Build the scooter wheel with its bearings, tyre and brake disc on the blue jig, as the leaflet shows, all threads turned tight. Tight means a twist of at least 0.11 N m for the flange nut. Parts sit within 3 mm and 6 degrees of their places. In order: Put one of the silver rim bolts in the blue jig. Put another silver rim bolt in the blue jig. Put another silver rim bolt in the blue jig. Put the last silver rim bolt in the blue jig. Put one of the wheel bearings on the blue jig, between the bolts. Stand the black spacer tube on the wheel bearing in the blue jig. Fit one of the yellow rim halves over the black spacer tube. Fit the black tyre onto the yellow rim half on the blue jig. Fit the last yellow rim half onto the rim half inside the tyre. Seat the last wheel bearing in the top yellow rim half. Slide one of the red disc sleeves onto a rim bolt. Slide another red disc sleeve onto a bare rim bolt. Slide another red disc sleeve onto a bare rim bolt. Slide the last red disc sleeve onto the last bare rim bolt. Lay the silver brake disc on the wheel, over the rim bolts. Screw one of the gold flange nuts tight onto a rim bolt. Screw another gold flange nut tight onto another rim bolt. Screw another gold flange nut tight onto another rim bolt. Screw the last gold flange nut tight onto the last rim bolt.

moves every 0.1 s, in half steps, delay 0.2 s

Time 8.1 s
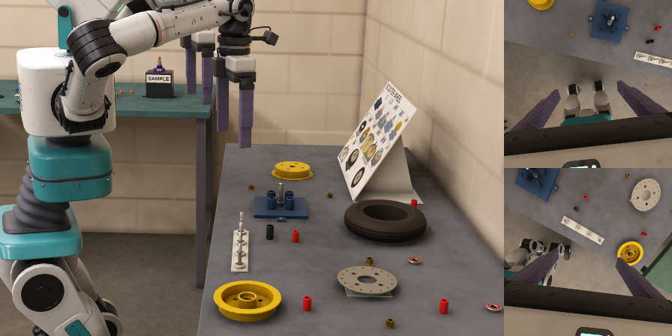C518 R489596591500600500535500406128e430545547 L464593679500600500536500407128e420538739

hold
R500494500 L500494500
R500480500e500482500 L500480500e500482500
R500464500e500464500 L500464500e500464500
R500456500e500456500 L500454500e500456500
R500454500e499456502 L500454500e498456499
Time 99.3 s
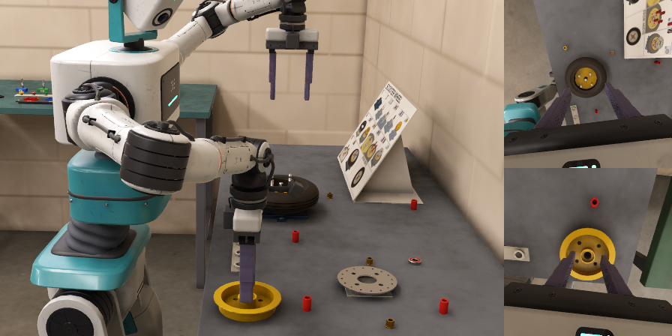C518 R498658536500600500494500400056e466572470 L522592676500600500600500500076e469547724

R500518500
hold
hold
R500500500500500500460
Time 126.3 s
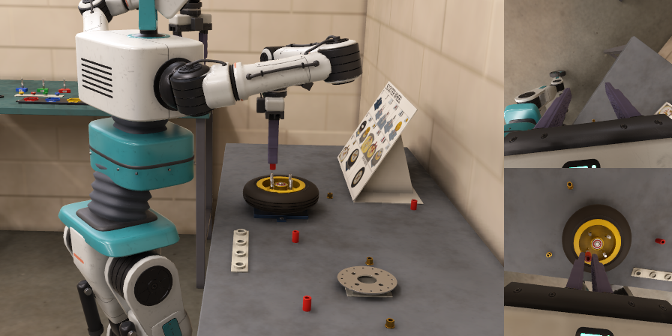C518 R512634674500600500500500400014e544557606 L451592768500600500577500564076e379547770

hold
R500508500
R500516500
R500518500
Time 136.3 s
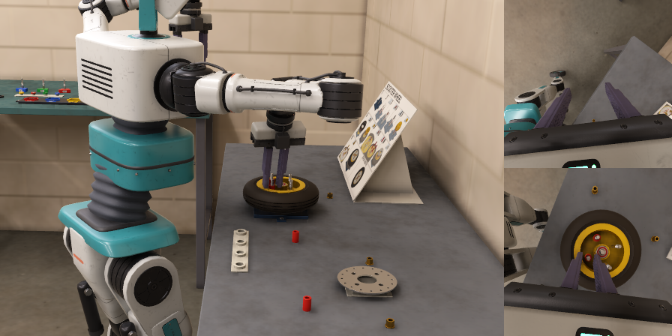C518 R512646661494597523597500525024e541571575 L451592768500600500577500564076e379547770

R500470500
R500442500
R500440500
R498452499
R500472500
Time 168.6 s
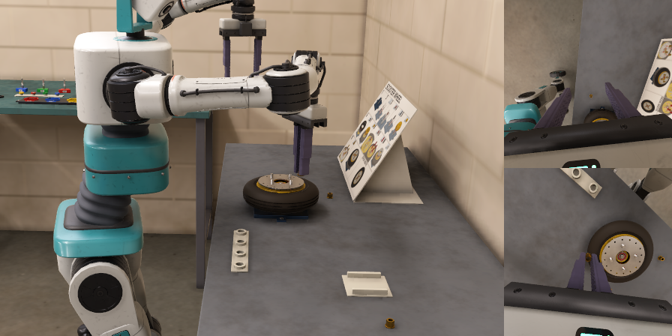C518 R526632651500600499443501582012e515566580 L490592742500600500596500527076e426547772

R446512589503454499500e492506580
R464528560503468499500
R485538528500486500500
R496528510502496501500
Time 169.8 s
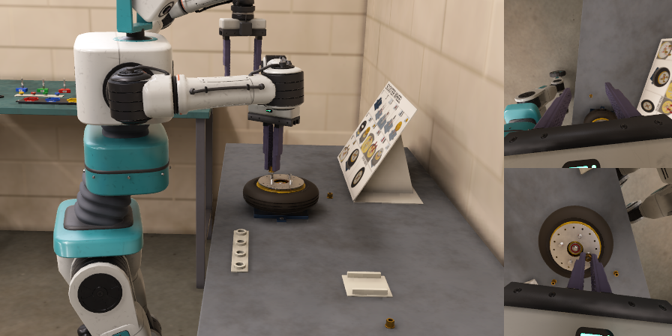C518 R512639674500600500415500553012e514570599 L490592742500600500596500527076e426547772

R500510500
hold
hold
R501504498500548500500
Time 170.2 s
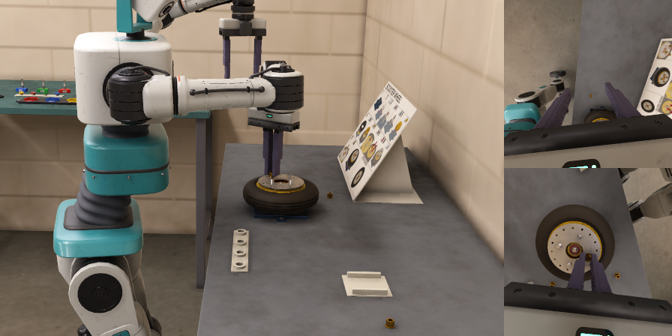C518 R512642674500600500415500553012e514571599 L490592742500600500596500527076e426547772

R501504498500596500500
R500504500500612500500e500498500
R500504500500614500500
R498504499500616500500e500496500 Le498498499
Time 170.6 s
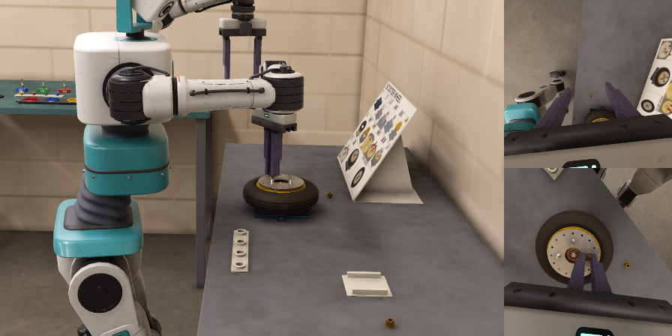C518 R513642674500600500457500590012e514572599 L490591742500600500596500527076e426547772

R500504500500614500500
R500504500502614501500
R499504502502614501500e500498500
R499504502500614500500
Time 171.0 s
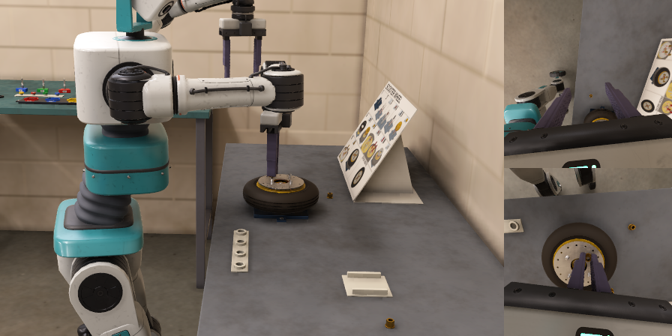C518 R513642674500600500542500591012e514571598 L490592742500600500596500527076e426547772

R499504502500614500500
R499504502502614501500e500498496
R501504503502614501500
R501504503502614501500
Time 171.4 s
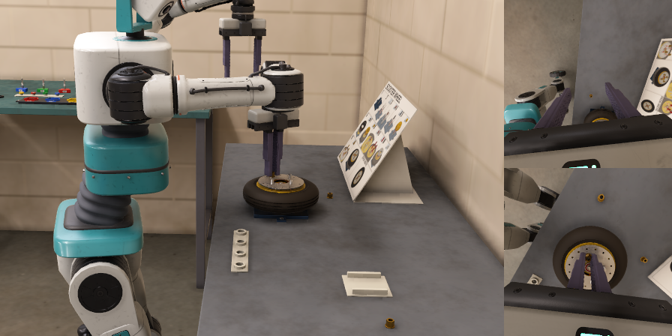C518 R512642673500600500596500526012e514570599 L490592742500600500596500527076e426547772

R501504503500616500500e500498500
R501504503501616498500
R502504501501614498500
R502504501503612499500e500494496
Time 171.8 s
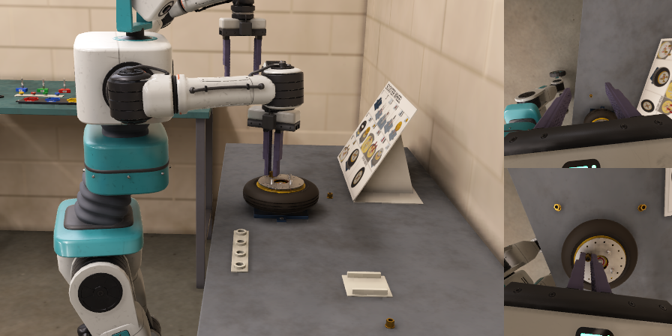C518 R512642674500600499582500442012e514570599 L490591742500600500596500527076e426546772

R502504501502614501500
R502504501500614500500
R502504501500614500500
R502504501500614500500e500496500
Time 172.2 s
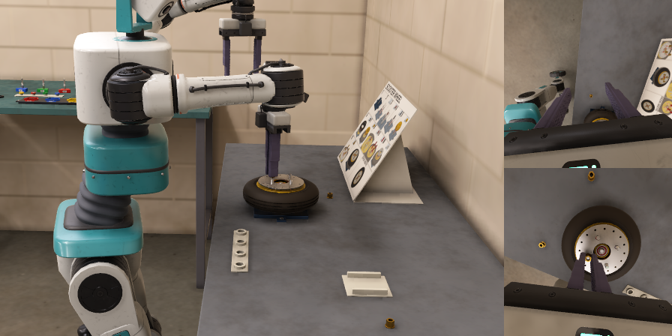C518 R512642674500600500509500400012e514569599 L490592742500600500596500527076e426547772

R503504499500614500500
R503504499500614500500
R503504499500606500510e499492502
R501504498500566500500
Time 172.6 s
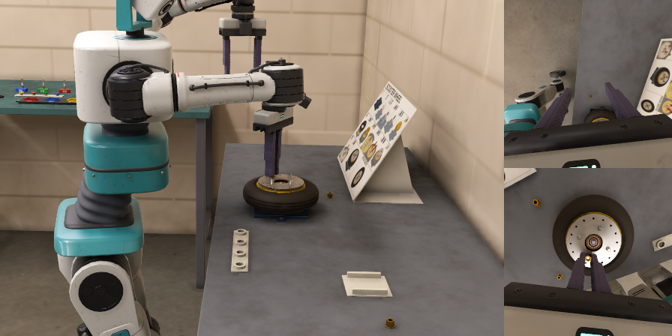C518 R512642674500600500429500429012e514569599 L490592742500600500596500527076e425546772

hold
hold
hold
hold
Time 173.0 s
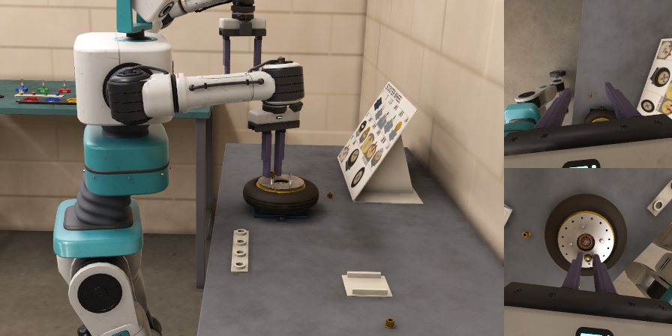C518 R512643674499600500412500452022e514568599 L490592742500600500596500527076e426547772

hold
R502500501500452500500
R500498500500404500500
R500498500501388498500
R500500500501388498500e500498500
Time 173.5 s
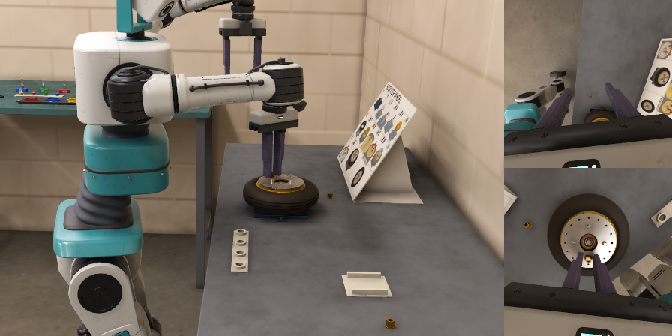C518 R512643674499600500435500424022e514568599 L490592742500600500596500527076e426547772

R500502500498388499500
R500500500498386499500
R500500500500386500500
R500500500500388500500e500500500
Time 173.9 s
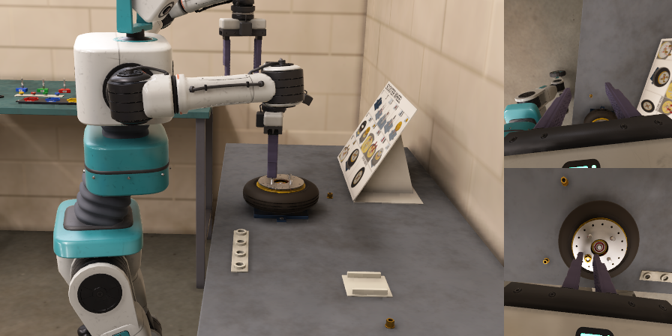C518 R512643674500600500516500401022e514569599 L490592742500600500596500527076e426547772

R500500500500388500500
R500498500500386500500
R500500500500386500500e500500500
R500500500498388499500
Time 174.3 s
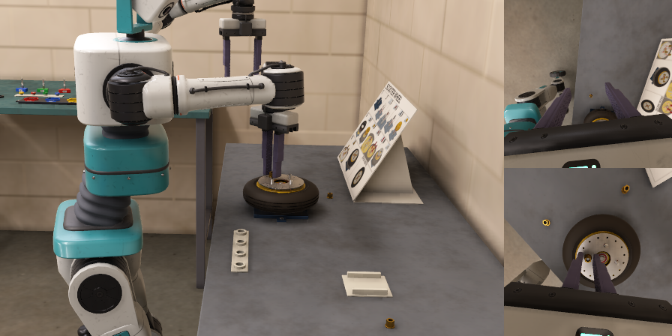C518 R512643674500600501586500449022e514570598 L490592742500600500596500527076e426547772

R500500500498388499500
R500500500500386500500
R500500500500386500500e500502500
R500500500500386500500
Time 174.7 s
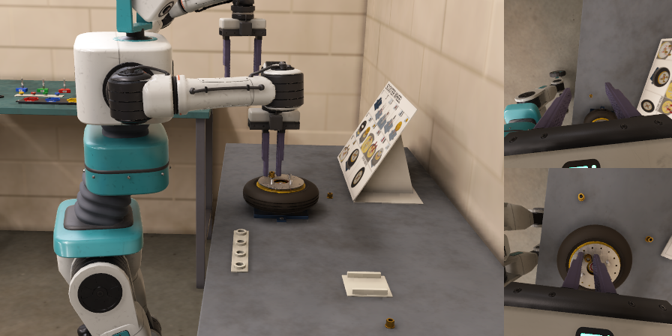C518 R512643674500600500594500533022e514571599 L490592742500600500596500527076e426547772

R500498500500386500500
R500500500500388500500e500500500
R500500500500388500500
R500500500500386500500
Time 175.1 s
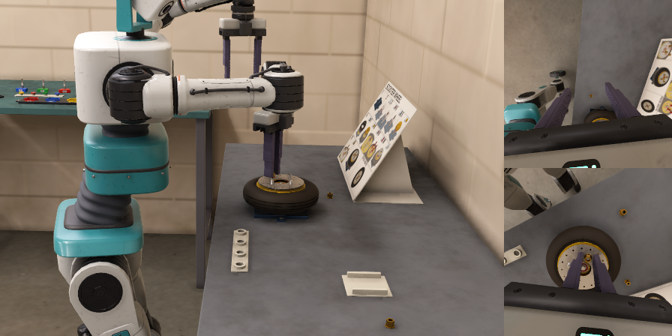C518 R512642674500600500536500593022e514571599 L490592742500600500596500527076e425546772

R500500500500386500500e501498498 Le498500499
R500500500500388500500
R500498500500388500500
R500498500502394501478
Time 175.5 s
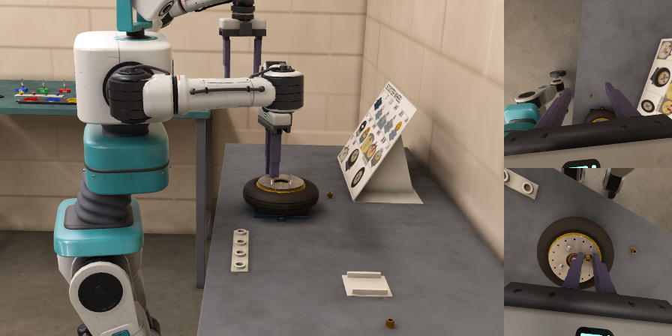C518 R512642674500600499451501587022e514571599 L490592742500600500596500527076e425546772

R500500500502434501500e500496496
hold
hold
hold
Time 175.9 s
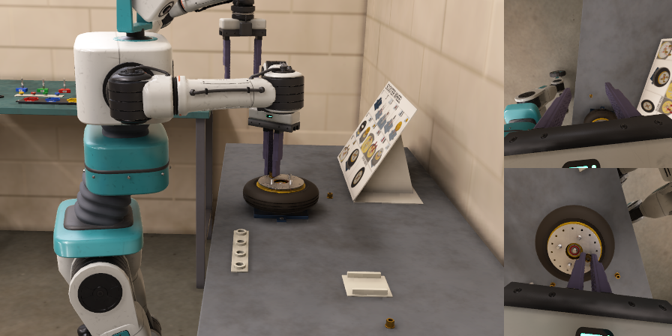C518 R512642674500600500415500552012e514571598 L490592742500600500596500527076e425547772

R500500500500500500500
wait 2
R500500500500548500500
R500500500500598500500
R500500500500612500500
R500500500500612500500e500494504
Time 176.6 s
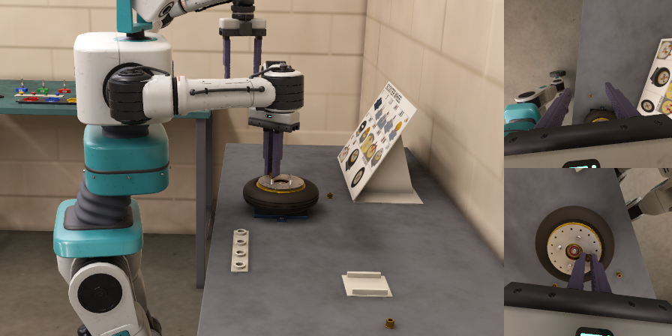C518 R512642674500600500431500573012e514572598 L490592742500600500596500527076e425546772

R500500500500614500500
R500500500500614500500
R500500500500612500500e500496504
R500500500500612500500
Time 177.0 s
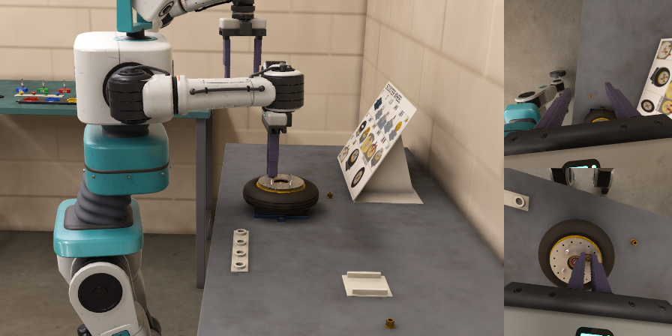C518 R512642674500600500511500599012e514571598 L490592742500600500596500527076e425546772

R500500500500614500500
R500500500500614500500e500496504
R500500500500614500500 Le502506501
R500500500500614500500
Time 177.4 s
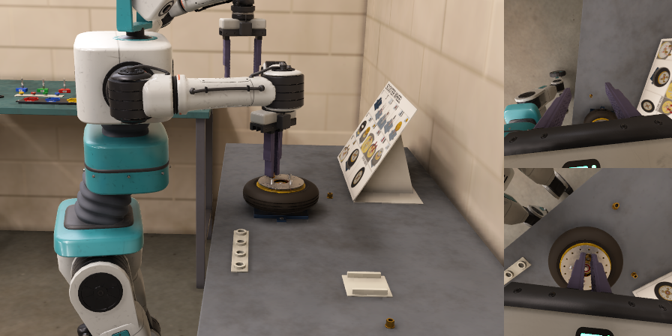C518 R512642674500600500583500555012e514571599 L490592742500600500596500527076e425546772

R500500500500612500500e500498500
R500500500500612500500
R500500500500614500500e499492502
R500500500500614500500
